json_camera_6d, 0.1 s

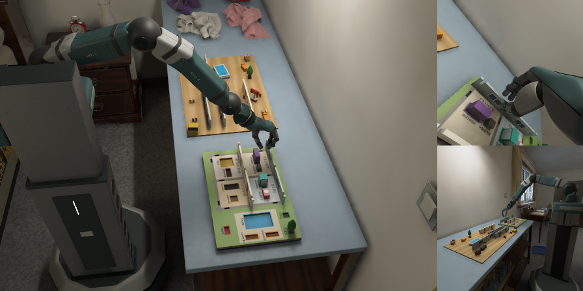R 168 -2 1524, 10 79 60, 99 -15 4, 13, tips 15 33 125, 24 61 125, 6 61 125. Base. Camera 1214, 0 -69 -72
{"arm": {"position": [0.168, -0.002, 1.524], "rotation": [-0.122, -0.592, 0.796, 0.988, -0.153, 0.037], "gripper": 0.013, "thumb": [0.015, 0.033, 0.125], "index": [0.024, 0.061, 0.125], "middle": [0.006, 0.061, 0.125]}, "base": [0.000, 0.000, 0.000]}

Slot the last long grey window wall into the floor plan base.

{"arm": {"position": [0.134, -0.038, 1.555], "rotation": [-0.114, -0.643, 0.758, 0.990, -0.141, 0.030], "gripper": 0.013, "thumb": [0.015, 0.033, 0.125], "index": [0.024, 0.061, 0.125], "middle": [0.006, 0.061, 0.125]}, "base": [0.000, 0.000, 0.000]}
